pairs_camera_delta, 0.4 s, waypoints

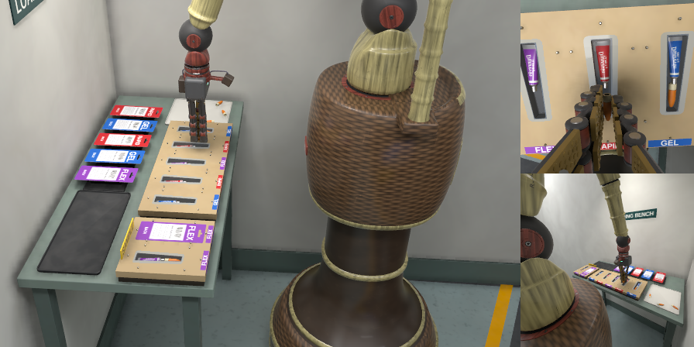R -164 -107 1636, -2 83 55, 6 -55 83, 9. Camera 871, 3 -84 -54

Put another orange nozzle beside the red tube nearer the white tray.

position x=+0 y=+6 z=-1 rotation rx=-0.5 ry=-0.6 rz=-0.5 grip=-1
